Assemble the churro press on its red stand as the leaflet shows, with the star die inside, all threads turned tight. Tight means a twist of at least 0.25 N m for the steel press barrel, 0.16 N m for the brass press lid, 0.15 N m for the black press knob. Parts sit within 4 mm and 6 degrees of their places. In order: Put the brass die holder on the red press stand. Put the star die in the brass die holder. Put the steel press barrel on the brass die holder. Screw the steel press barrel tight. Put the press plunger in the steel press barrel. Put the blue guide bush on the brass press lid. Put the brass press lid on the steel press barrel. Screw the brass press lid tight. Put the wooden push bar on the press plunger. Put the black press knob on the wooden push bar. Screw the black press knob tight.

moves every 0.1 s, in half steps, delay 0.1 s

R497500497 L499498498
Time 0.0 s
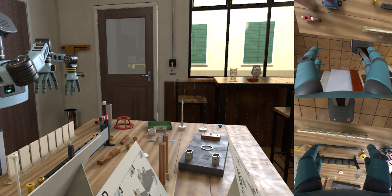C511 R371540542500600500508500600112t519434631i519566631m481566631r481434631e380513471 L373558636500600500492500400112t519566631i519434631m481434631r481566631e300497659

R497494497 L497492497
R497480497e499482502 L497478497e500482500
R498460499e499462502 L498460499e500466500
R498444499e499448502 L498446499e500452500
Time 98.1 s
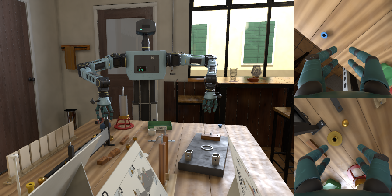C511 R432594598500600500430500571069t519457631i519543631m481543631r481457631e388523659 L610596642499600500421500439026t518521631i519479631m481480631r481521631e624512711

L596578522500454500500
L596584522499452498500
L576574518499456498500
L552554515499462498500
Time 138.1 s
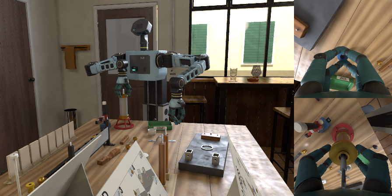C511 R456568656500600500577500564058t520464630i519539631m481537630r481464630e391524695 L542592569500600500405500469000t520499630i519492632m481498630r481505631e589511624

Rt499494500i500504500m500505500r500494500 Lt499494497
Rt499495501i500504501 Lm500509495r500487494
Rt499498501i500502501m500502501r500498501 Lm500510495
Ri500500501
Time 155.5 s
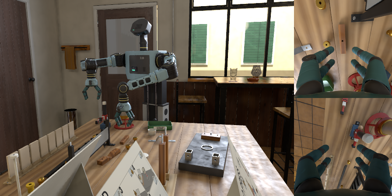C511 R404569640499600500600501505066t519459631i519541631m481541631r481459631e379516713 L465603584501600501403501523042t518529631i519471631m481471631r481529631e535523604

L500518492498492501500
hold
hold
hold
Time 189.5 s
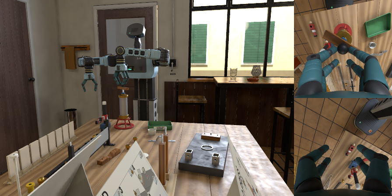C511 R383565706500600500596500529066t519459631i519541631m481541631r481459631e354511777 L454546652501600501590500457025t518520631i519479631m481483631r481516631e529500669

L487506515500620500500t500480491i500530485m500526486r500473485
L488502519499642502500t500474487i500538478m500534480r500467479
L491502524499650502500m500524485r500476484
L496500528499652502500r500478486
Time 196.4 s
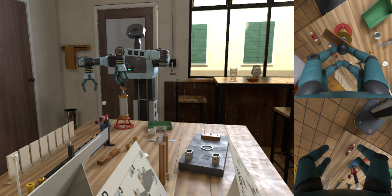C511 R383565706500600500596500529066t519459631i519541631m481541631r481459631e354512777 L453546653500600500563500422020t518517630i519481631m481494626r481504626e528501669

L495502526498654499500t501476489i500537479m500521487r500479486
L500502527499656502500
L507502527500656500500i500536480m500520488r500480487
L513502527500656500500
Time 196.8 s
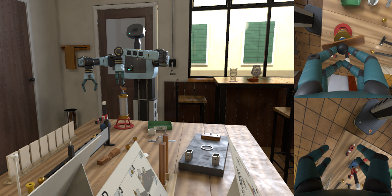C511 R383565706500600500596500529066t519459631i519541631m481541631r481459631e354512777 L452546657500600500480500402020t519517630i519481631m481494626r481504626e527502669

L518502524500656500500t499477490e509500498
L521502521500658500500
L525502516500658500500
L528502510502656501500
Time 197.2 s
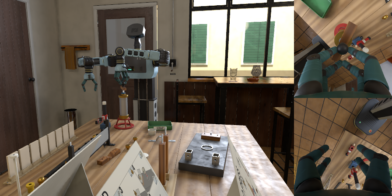C511 R383565706500600500596500529066t519459631i519541631m481541631r481459631e354511777 L454546660501600499411500454020t518517630i519481631m481494626r481504626e530502669

L530502505502656501500i500535481r500481488
L530502498502656501500
L529502494500656500500
L526502489500656500500
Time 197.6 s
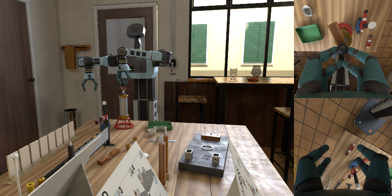C511 R383565706500600500596500529066t519459631i519541631m481541631r481459631e354511777 L458546660500600500408500540020t518517630i519481631m481494626r481504626e534503668

L523502484500656500500
L518502480502656501500
L513502477502656501500
L507502475500656500500
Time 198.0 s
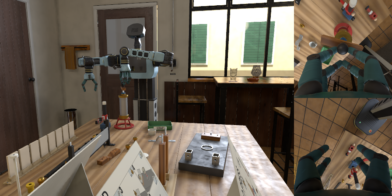C511 R383565706500600500596500529066t519459631i519541631m481541631r481459631e354511777 L461546657500600500473500596020t518517630i519481631m481494626r481504626e537505668

L501502475500656500500
L497502476500656500500
L492502479500656500500
L489502482500648500500t501483493i500528487m500515492r500485491
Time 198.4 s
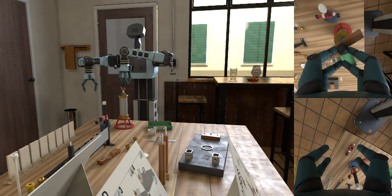C511 R383565706500600500596500529066t519459631i519541631m481541631r481459631e354511777 L460546653500600500558500582020t518517630i519481631m481494626r481504626e535505668

L491498489500608500500t500494499i500510497m500505498r500495498
L495494494500558500500t500501500i500499500m500499500r500501500
L502494501500512500500t499503500i500497500m500497500r500503500
L507494504500476500500t500505500i500495500m500495500r500505500
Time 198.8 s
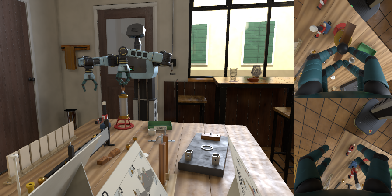C511 R383565706500600500596500529066t519459631i519541631m481541631r481459631e354511777 L459546651500600501588500548025t518520631i519479631m481492627r481506627e533505668

L514496510500432500500t500510500i500491500m500487503r500516503
L516498515500390500500t501507500i500493500m500485503r500518503
L517500522500362500500i500497500m500486503r500516503e508490500
L514500525500352500500m500491502r500510502e508490500
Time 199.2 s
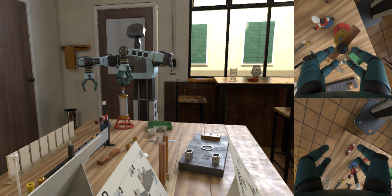C511 R383565706500600500596500529066t519459631i519541631m481541631r481459631e354511777 L460546653500600501553499585040t519528631i519472631m481478630r481521630e535505668

L509498526500348500500m500495501e502492501
L504498528500346500500m500497501r500503501
L498500527500346500500
L495500526500346500500
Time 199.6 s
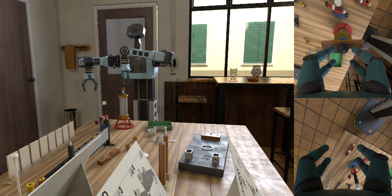C511 R383565706500600500596500529066t519459631i519541631m481541631r481459631e354512777 L461546657500600500470500595039t519528631i519472631m481473631r481527631e537504668

L489500522500346500500m500499500r500501500
L484500518500346500500
L481500515500346500500
L478500510500346500500
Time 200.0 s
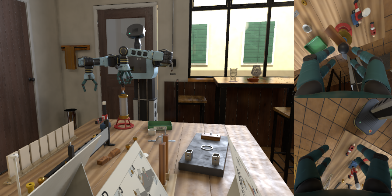C511 R383565706500600500596500529066t519459631i519541631m481541631r481459631e354512777 L458546660500600500407500538039t519528631i519472631m481473631r481527631e534503668

L478500504500346500500
L478500498500346500500
L479498492500346500500
L482498489499346502500
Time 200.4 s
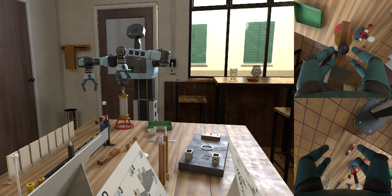C511 R383565706500600500596500529066t519459631i519541631m481541631r481459631e354512777 L454546660500600500412500453039t519528631i519472631m481473631r481527631e530502669

L486498483498346501500
L489500480498346499500
L496500478500346500500
L500500477500346500500
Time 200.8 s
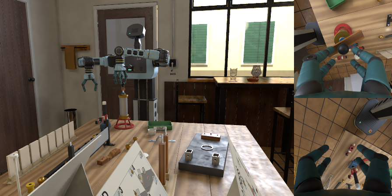C511 R383565706500600500596500529066t519459631i519541631m481541631r481459631e354512777 L452546657501600500480500402039t519528631i519472631m481473631r481527631e527501669

L507500477500346500500
L512500479500346500500
L518500480500346500500
L522500483500352500500
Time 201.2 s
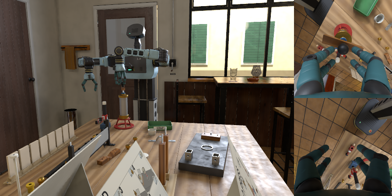C511 R383565706500600500596500529066t519459631i519541631m481541631r481459631e354512777 L453546653501600500563500422039t519528631i519472631m481473631r481527631e528500669

L520498489500376500500t500494499i500510498m500510498r500490498
L517498492500406500500t500497500i500502500m500502500r500498500
L511498497500444500500t500492499i500513497m500513497r500487497
Lt500501501i500498501m500498501r500502501
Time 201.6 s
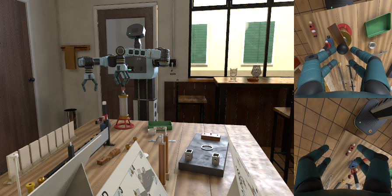C511 R383565706500600500596500529066t519459631i519541631m481541631r481459631e354512777 L455546651500600501596500471030t519524630i519478630m481478630r481522630e530499669

hold
Li500494501
hold
Li500499500
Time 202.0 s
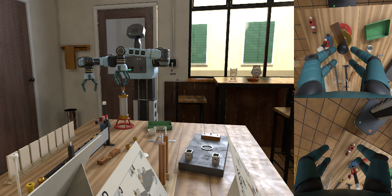C511 R383565706500600500596500529066t519459631i519541631m481541631r481459631e354512777 L455546651500600501597500475034t519525631i519475631m481476631r481524631e530499669

Lt500490500i500506500m500505500r500495500
L501500502i500510500
Lt500495500i500505500m500505500
Li500499500m500505500r500495500
L499504502498512499500t500498499i500502499m500503500r500498500
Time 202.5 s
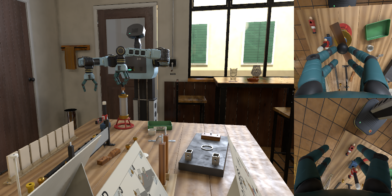C511 R383565706500600500596500529066t519459631i519541631m481541631r481459631e354512777 L455546651500600501597500475024t519519632i519479632m481480631r481520631e530499669

L497508503498536499500t500488496i500517494m500514495r500486495
L492508506500572500500t500479491i500531486m500526487r500473487
L488506511499608502500t500473487i500540478m500534479r500466479
L487506517499634502500t500475488i500538479m500524485r500476485
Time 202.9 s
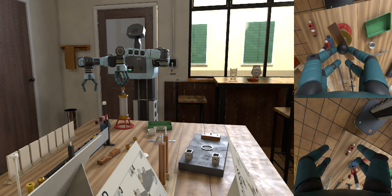C511 R383565706500600500596500529066t519459631i519541631m481541631r481459631e354512777 L454546651501600500588499452021t519517630i519480631m481494626r481506626e528500669

L488506521499648502500i500536481m500519488r500481488
L493506525500654500500t500477489i500534482m500518489r500482489
L498506529500656500500t500478490i500533483m500517490r500483490
L504506528500658500500m500516491r500484491
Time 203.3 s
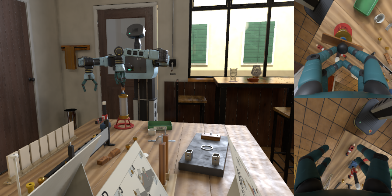C511 R383565706500600500596500529066t519459631i519541631m481541631r481459631e354512777 L451546654500600500524500403020t519517630i519481631m481495626r481505626e527501669

L509504528500658500500t499479491i500532484
L516504525500658500500
L520506523499656502500r500485491
L524506517499656502500m500515491
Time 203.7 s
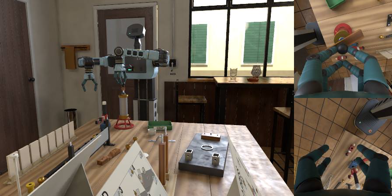C511 R383565706500600500596500529066t519459631i519541631m481541631r481459631e354512777 L452546659501600499440500420020t518517630i519481631m481495626r481505626e528502669

L527504514502656501500i500531485
L529504508502656501500
L531506501502656501500
L530506496500656500500
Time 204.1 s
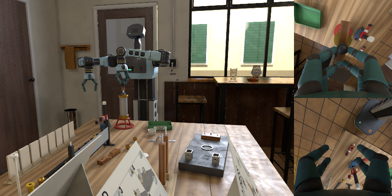C511 R383565706500600500596500529066t519459631i519541631m481541631r481459631e354512777 L456546661500600500400500496020t518517630i519480631m481495626r481505626e533503668

L528506489500658500500t501480492m500515492r500485492
L525506486500658500500
L522506481501658498500
L517506478501656498500
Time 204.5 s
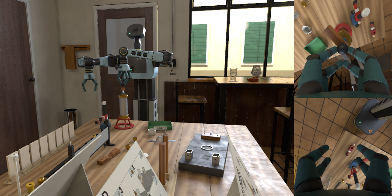C511 R383565706500600500596500529066t519459631i519541631m481541631r481459631e354512777 L460546659499600499434500575020t519517630i519481631m481495626r481505627e536505668

L512506474501656498500
L505506474502656499500t500481492i500530486m500514492r500487492
L499506475501656498500m500513492
L492506477500656500500i500529487m500513493r500487493
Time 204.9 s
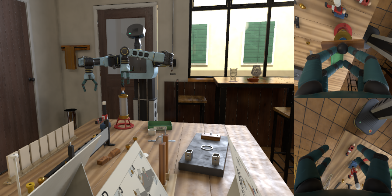C511 R383565706500600500596500529066t519459631i519541631m481541631r481459631e354512777 L461546655500600500516500599020t519517630i519481631m481495627r481505627e536506668

L487506480500656500500
L488502484500630500500t500490497i500516495m500507497r500493497
L492498491499584498500t500501500i500501500m500500499r500500499
L499496498498534499500t500502500i500498500m500498500r500502500
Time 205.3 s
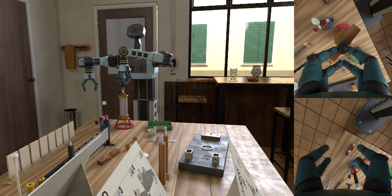C511 R383565706500600500596500529066t519459631i519541631m481541631r481459631e354512777 L459546652500600501583500556021t519517631i519480631m481494627r481506627e533506668

L506496502498496499500t500504500i500496500m500496500r500504500
L510498507500456500500t500509500i500490500m500486502r500514502
L515498513500410500500t500510500m500484503r500516503
L517498520500376500500t499506500i500496500m500485503r500515503e508492500
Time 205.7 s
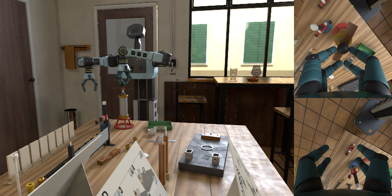C511 R383565706500600500596500529066t519459631i519541631m481541631r481459631e354512777 L459546652500600500580500560034t519524631i519474631m481487628r481513628e534506668

L516500523500356500500t499501500m500490502r500510502
L512500524500348500500r500506501
L507500527500346500500t500499500m500496501r500504501
L500500527500346500500i500501500
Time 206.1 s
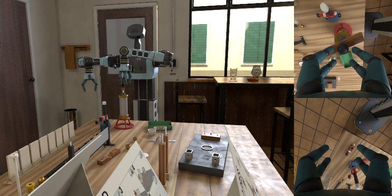C511 R383565706500600500596500529066t519459631i519541631m481541631r481459631e354512777 L461546655500600500512500599040t518528631i519472631m481475630r481526630e536504668

L497500526500346500500
L491500524499346502500
L486500521499346502500
L483498516499346502500
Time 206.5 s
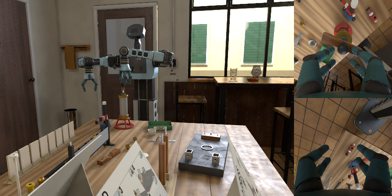C511 R383565706500600500596500529066t519459631i519541631m481541631r481459631e354512777 L460546659500600500431500573039t518528631i519472631m481473631r481527631e535504668

L480498511500346500500
L479498506500346500500
L479500502500346500500
L478500496500346500500
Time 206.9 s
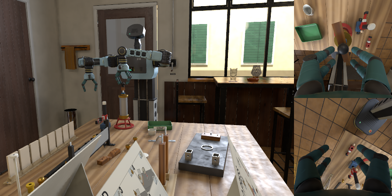C511 R383565706500600500596500529066t519459631i519541631m481541631r481459631e354512777 L456546660500600500400500494039t518528631i519472631m481473631r481527631e531503669

L480500490500346500500
L484500485499346502500
L489500482499346502500
L494500479499346502500e480488503
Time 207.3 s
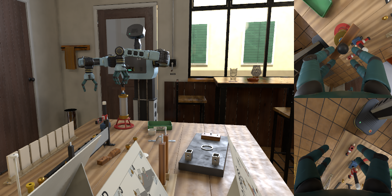C511 R383565706500600500596500529066t519459631i519541631m481541631r481459631e354512777 L452546658500600500441500419039t518528631i519472631m481473631r481527631e528502669

L498500477500346500500
L505500476500346500500
L509500478500346500500
L514500479500346500500
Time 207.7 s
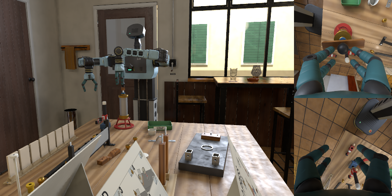C511 R383565706500600500596500529066t519459631i519541631m481541631r481459631e354512777 L451546654500600500524500403039t518528631i519472631m481473631r481527631e527500669

L520498483500346500500
L520498487500362500500t500498499i500504499m500504499r500496499
L519498491500390500500t500491498i500514496m500514497r500486497
L514500496500426500500t500497500i500506499m500505499r500494499
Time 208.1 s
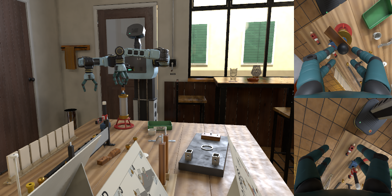C511 R383565706500600500596500529066t519459631i519541631m481541631r481459631e354512777 L454546651500600500588500453036t518527630i519474631m481474631r481526631e529499669

Lt500490498i500515496m500515496r500485496
L506500502500484500500t500503502i500494502m500494502r500506502
Lt500503501
Lt500505501i500491502
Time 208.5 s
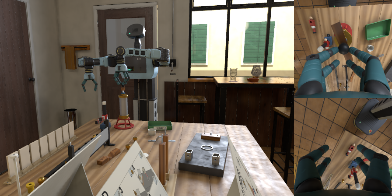C511 R383565706500600500596500529066t519459631i519541631m481541631r481459631e354512777 L455546651500600501597500476025t518522630i519480630m481482629r481517629e530499669

Li500495501
Lt500495500i500504500m500505500r500495500
L504500501t500490500i500510500m500505500r500495500
Li500510500m500505500r500495500
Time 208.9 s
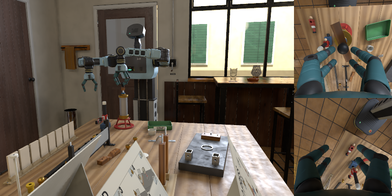C511 R383565706500600500596500529066t519459631i519541631m481541631r481459631e354512777 L455546651500600501597500476031t518523631i519476631m481478631r481522631e530499669

Lt500495500i500505500m500505500r500495500
L504500501500504500500t500496498i500507497m500506498r500494498
L499504502498524499500t500486494i500522490m500520491r500480491
L496508505498550499500t500478489i500534481m500530483r500470483
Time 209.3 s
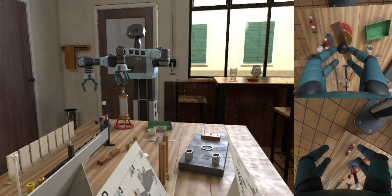C511 R383565706500600500596500529066t519459631i519541631m481541631r481459631e354512777 L455546651500600501597500475022t518518631i519480631m481484630r481516630e529499669

L491508510500588500500t500477489i500535481m500528484r500472484
L488506513500618500500t500477489i500535481m500520488r500480488
L487506517500640500500m500519489
L489506522499648502500
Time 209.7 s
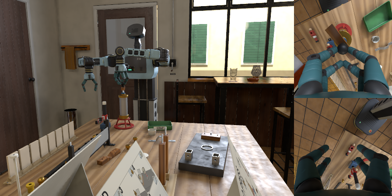C511 R383565706500600500596500529066t519459631i519541631m481541631r481459631e354512777 L453546652501600500573500431019t519517630i519481631m481495626r481505626e527500669

L493506525499652502500r500481489
L498506527500652500500
L505506526500652500500t500478490i500534482m500518489r500482489
L511506526500652500500
